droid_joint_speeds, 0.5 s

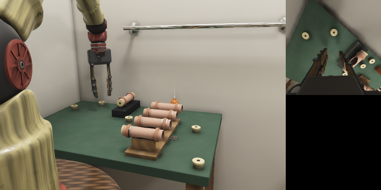R joints 2 49 11 57 -2 66 -19, 786 -41 85, -8 -3 -100, 30 -95 1, 44. Torso joints 152. Camera -233 -183 336, 97 -3 -26, -4 -100 -2

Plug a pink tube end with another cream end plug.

[-0.01, 0.00, 0.09, 0.01, 0.12, -0.54, 0.24, 0.67, 0.000]
